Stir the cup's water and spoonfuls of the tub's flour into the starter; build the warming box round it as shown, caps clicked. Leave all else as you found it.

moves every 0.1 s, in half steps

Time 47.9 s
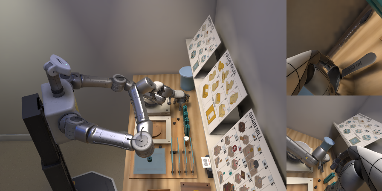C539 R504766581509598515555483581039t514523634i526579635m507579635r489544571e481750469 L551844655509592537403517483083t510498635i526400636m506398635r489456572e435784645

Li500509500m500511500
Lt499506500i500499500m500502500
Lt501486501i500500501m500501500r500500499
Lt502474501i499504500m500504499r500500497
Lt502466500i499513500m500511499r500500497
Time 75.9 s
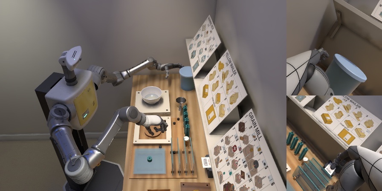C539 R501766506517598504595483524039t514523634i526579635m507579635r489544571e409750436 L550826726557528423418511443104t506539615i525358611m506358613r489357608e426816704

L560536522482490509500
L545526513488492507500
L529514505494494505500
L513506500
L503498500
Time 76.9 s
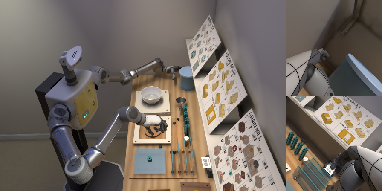C539 R501766506517599504596483524039t514523634i526579635m507579635r489544571e409750436 L561833729560523423421500438104t506539615i525358611m506358613r489357608e440811701

L498496497
L498496497
hold
hold
L505502486
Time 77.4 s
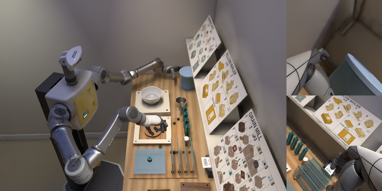C539 R501766506517599504595483524039t514523634i526579635m507579635r489544571e409750436 L561832729560523423421500438104t506539615i525358611m506358613r489357608e440812701

L512508476
L517512469
L521514466
L523514467
L521514468
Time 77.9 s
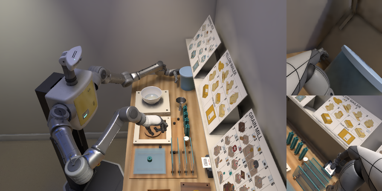C539 R501766506517599504596483524039t514523634i526579635m507579635r489544571e409750436 L567837721560523423421500438104t506539615i525358611m506358613r489357608e444814696

L518510474
L511506481
L504500489
hold
hold
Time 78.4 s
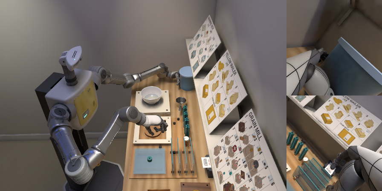C539 R501766506517599504595483524039t514523634i526579635m507579635r489544571e409750436 L570839717560523423421500438104t506539615i525358611m506358613r489357608e446815694

Lt500499500i500501502m500502502r500502502
Lt500496503i500505505m500505505r500505505
Lt500496503r500505505
Lt501494504i500505505m500505505r500505505
Lt500495504i500504504m500505505r500505505
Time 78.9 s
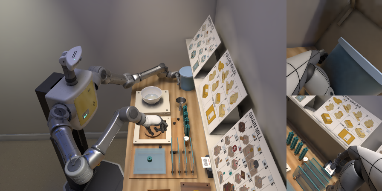C539 R501766506517599504596483524039t514523634i526579635m507579635r489544571e409750436 L570839717560523423421500438104t506535618i524363617m506363618r489362613e446815694

Lt500496504i500504504m500505504r500505505
Lt500496505i500505504m500505504r500506505
Lt500495505i500505504m500505504r500506505
Li500505504m500505504r500506504
Lt500497502i500504504m500505504r500506504
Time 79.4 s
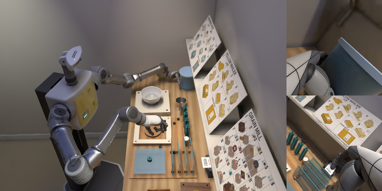C539 R501766506517599504596483524039t514523634i526579635m507579635r489544571e409750436 L570839717560523423421500438104t507527625i524370623m506371624r489371621e446815694

Lt500498501i500505504m500505504r500506504
Li500505504m500505504
Lt500498500i501506504m500505503r500504503
Lt500498500i501501500m500506503r500505503
Lt501496500m500506503r500505503
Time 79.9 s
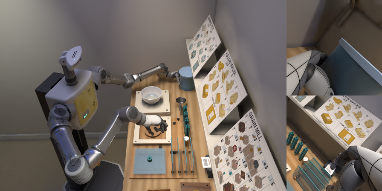C539 R501766506517599504595483524039t514523634i526579635m507579635r489544571e409750436 L570839717560523423421500438104t507524626i525376628m506378630r489378626e446815694

Lt501495501m500502501r500505503
Lt501495502m500499500r500504503
Lt500498501m501500500r500502501
Lt500488504i499506502m500505501r499500500
Lt500474506i499513505m500510502
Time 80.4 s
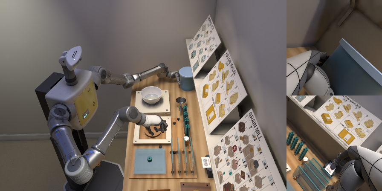C539 R501766506517598504595483524039t514523634i526579635m507579635r489544571e409750436 L570839717560523423421500438104t508520627i525375626m506379631r489383629e446815694

Lt500463506i499518506m500512502r500504501
Lt499465505m500513502r501507502
Lt499465505i499517505m500515503r501508502
Lt499466504
Lt499466504
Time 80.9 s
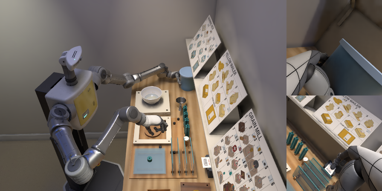C539 R501766506517599504595483524039t514523634i526579635m507579635r489544571e409750436 L570839717560523423421500438104t508516629i525379629m506380632r489383629e446815694

Lt499465504
Lt499465504
Lt499466504
Lt499466504m500515502
Lt498466504
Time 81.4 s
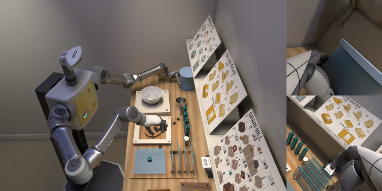C539 R501766506517599504595483524039t514523634i526579635m507579635r489544571e409750436 L570839717560523423421500438104t508515630i525379629m507380632r489382629e446815694

Lt498466503r501508502
Lt498467503
Lt498467503
L497488500498500497500t498467503m500516502
L497476500492500493500t498468503r500509502
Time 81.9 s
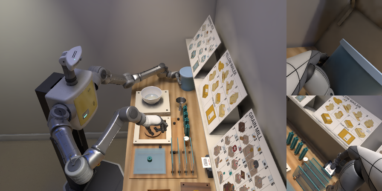C539 R501766506517599504596483524039t514523634i526579635m507579635r489544571e409750436 L570838717560522423421500438104t508515630i525378629m506379632r489382629e446815694

L496460498486500488500t497468503
L496446498482500484500t497468503i500517505
L496440498478500482500t497468503
L496442498478500482500t497468503r501509502
L496454498481500485500t497468502
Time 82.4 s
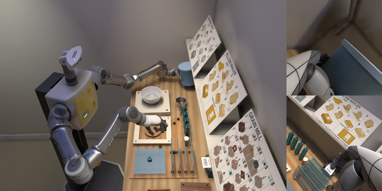C539 R501766506517599504595483524039t514523634i526579635m507579635r489544571e409750436 L570825717562500421421500438104t508515630i525378629m506379632r489382629e446816692

L497466500487500490500t496468502
L497476500492500493500t496468502
L496486498t496469502r501510503
Lt496469502
Lt496470502
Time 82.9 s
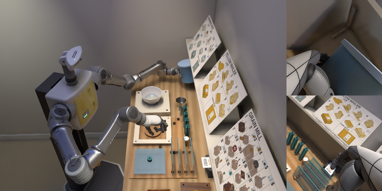C539 R501766506517599504595483524039t514523634i526579635m507579635r489544571e409750436 L570820717562492422421499438104t508514630i525378629m507379631r489382629e446817692

Lt496470502m500517502r501512503
Lt495470502
Lt495470502
Lt495470502
Lt495470502
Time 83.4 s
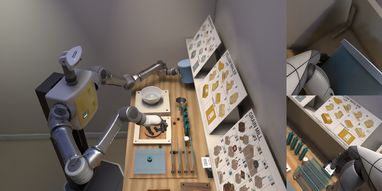C539 R501766506517599504596483524039t514523634i526579635m507579635r489544571e409750436 L570820717562492422421499438104t508514630i525378629m507379631r489382629e447817692

Lt495470502
Lt495470502
L492494499t495471502
L474494500t494471502
L454496503499498498500t494471502r501513503
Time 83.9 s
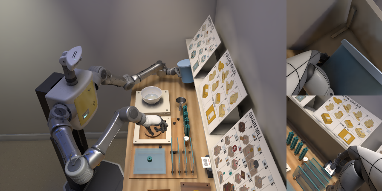C539 R501767506517599504596483524039t514523634i526579635m507579635r489544571e409750436 L568820718562492422421499438104t508514630i525378629m507379631r489382629e444818692

L432496504t494471502e433528509
L418494505t494471502e420528511
L409496507499498498500t494471502e415530508
L405496508498498497500t494471502e414526504
L403494509t494471502e414522501
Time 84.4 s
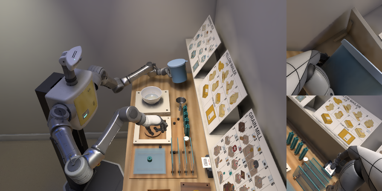C539 R501766506517599504596483524039t514523634i526579635m507579635r489544571e409750436 L547820720564491423423499436104t508514630i525378629m507379631r489382629e421826694

L405494508498500497500t493472502m500518503e419518497
L405494508498498497500t493472502
L403496509t493472502
L403496509499500498500t493472502
L403496509499500498500t493472502
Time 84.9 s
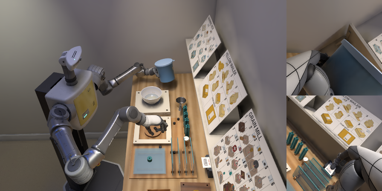C539 R501766506517599504596483524039t514523634i526579635m507579635r489544571e409750436 L521819723565490425424499435104t508515630i525378629m507379632r489382629e397830693

L405498508498498497500t493472502
L408498508t493472502r501513503
L418500508499500498500t493472502
L434500506499500498500t493472502
L452500504t492472501
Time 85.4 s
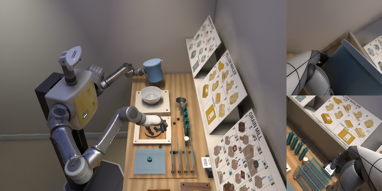C539 R501766506517599504595483524039t514523634i526579635m507579635r489544571e409750436 L499820725567489426426499433104t508515630i525378629m507379632r489382629e379831688

L470500503499500498500t492472501r501514504
L484500499t492473501
L494496499t492473501
Lt492473501r501513503
Lt492473501r501512503
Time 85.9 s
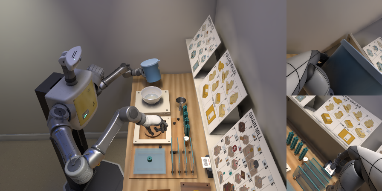C539 R501766506517599504596483524039t514523634i526579635m507579635r489544571e410750436 L495820726567488426426499433104t508515630i525378629m507379632r489382630e377831687

Lt492473501
Lt492473501
L496504498504500502500t492473501
L496516498508500507500t492473501
L497528500511500511500t492473501
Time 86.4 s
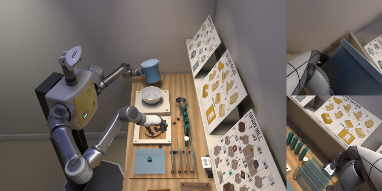C539 R501766506517599504595483524039t514523634i526579635m507579635r489544571e410750436 L495821725567491426426499433104t508514630i525378629m507379632r489382630e377831687

L497538500517500515500t492473501r501513503
L499540498519500515500t492473501
L497538500517500515500t492473501
L496532498514500512500t492473501
L496526498513500510500t492473501e493488511
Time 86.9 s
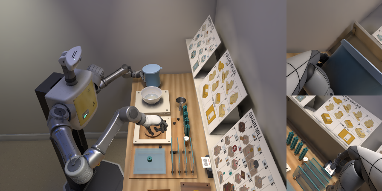C539 R501766506517599504596483524039t514523634i526579635m507579635r489544571e410750436 L495833726567511426426499433104t508514630i525378629m507379632r489382630e375828689

L499520498509500508500t492473501e493488511
L497514500508500507500t492473501e496494508
L496508498t492473501
L498500497501500502500t492473501
Lt492473501r501514503
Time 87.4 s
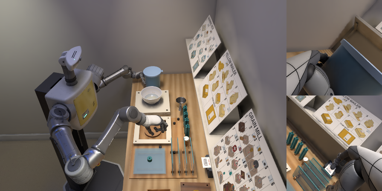C539 R501766506517599504596483524039t514523634i526579635m507579635r489544571e410750436 L495839725566520427426499433104t508514630i525378629m507379632r489382630e373827691

L497496500t492473501
L497498500t493477502i499514504m500515502r501510503
Lt497491501i500506502m500506501r500505501
Lt500500499i500499500m500499500r500499500
Lt500501499i500499499
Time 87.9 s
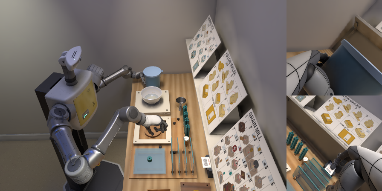C539 R501766506517599504596483524039t514523634i526579635m507579635r489544571e410750436 L495839725566520427426499433104t508515630i525377628m507378632r489381629e374827691

Lm500500499r500499500
Lt500501500i500500499m500500499r500500499
Lt500502499i500498498m500498498r500498498
Lt499507497i500493495m500493494r500494495
Lt499512495i500490492m500492492r500488491
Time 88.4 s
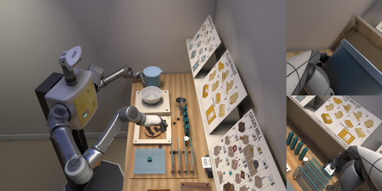C539 R501766506517599504596483524039t514523634i526579635m507579635r489544571e410750436 L495839725566520427426499433104t508518629i525375626m507376630r489379628e374827691

Lt499513493i500488490m500491491r500492493
Lt499511493i500488490m500491492r500491492
Lt499511491i500491492m500490491r500492492
Lt499515490m500491492r500488489
Lr500492492
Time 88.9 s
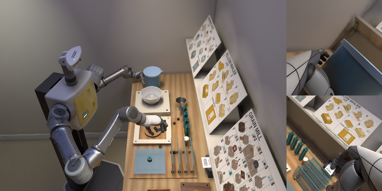C539 R501766506517599504595483524039t514523634i526579635m507579635r489544571e410750436 L495839726566520427426499433104t507524626i525358612m507360615r489362613e374827691

Lr500494495
Lr500498498
Lt500502497
Lt500501498
hold
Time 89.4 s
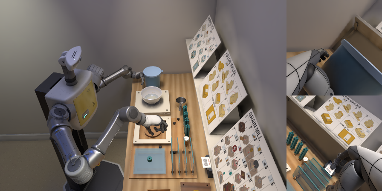C539 R501766506517599504595483524039t514523634i526579635m507579635r489544571e410750436 L495839725566520427426499433104t506539615i525358612m507357613r489357608e374827691

hold
hold
hold
hold
hold
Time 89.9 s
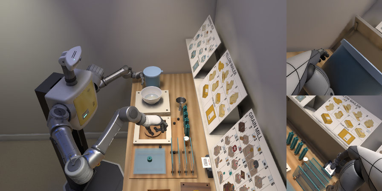C539 R501766506517599504595483524039t514523634i526579635m507579635r489544571e410750436 L495839725566520427426499433104t506539615i525358612m507357613r489357608e374827691

L498498501
hold
hold
L486490511
L472482526
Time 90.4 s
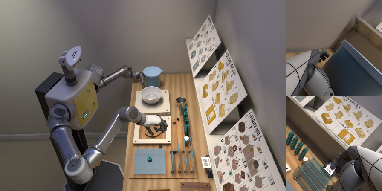C539 R501766506517599504596483524039t514523634i526579635m507579635r489544571e410750436 L495839726566520427426499433104t506539615i525358612m507357613r489357608e373826691

L463476537
L459472542
L464476535
L474484525
L486490511
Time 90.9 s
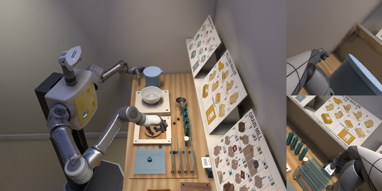C539 R501766506517598504595483524039t514523634i526579635m507579635r489544571e410750436 L486833736566520427426499433104t506539615i525358612m507357613r489357608e370822695

hold
hold
hold
Le509510493
Le527530476
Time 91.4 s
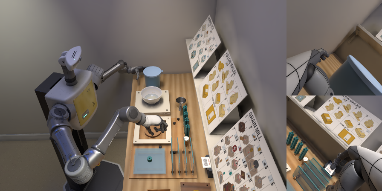C539 R501766506517598504595483524039t514523634i526579635m507579635r489544571e410750436 L485832737566520427426499433104t506539615i525358612m507357613r489357608e371823694

Le543544464
Le552546459
Le553540464
hold
Le514508495
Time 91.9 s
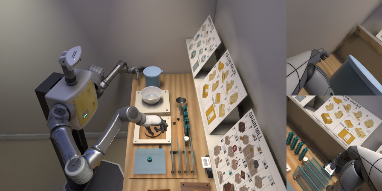C539 R501767506517599504596483524039t514523634i526579635m507579635r489544571e410750436 L485833737566520427426499433104t506539615i525358612m507357613r489357608e382833686

hold
L497498500
hold
L499496498501500502500
L500488497505500504500
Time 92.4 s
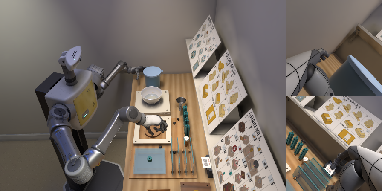C539 R501766506517598504595483524039t514523634i526579635m507579635r489544571e410750436 L485832737566520427426499433104t506539615i525358612m507357613r489357608e382833685

L504480495509498508500
L505472491514496515500
L510466487518498519500
L511462484521498524500
L512462483522496526500
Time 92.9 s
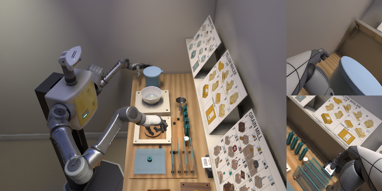C539 R501766506517599504596483524039t514523634i526579635m507579635r489544571e410750436 L487827735563537432427497431104t506539615i525358612m507357613r489357608e378829690

L514464482524496527500
L515466481525496526500
L515468481524496524500
L515470481524496524500
L514470482525496526500
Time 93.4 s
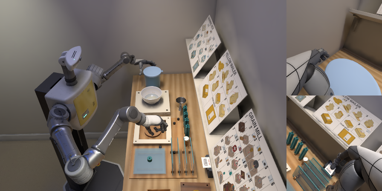C539 R501766506517599504596483524039t514523634i526579635m507579635r489544571e410750436 L492819730551568448432496427104t506539615i525358612m507357613r489357608e378822698

L514472479524496527500
L516474478522496526500
L517474479522496526500
L517476479524498527500
L517478479525498526500
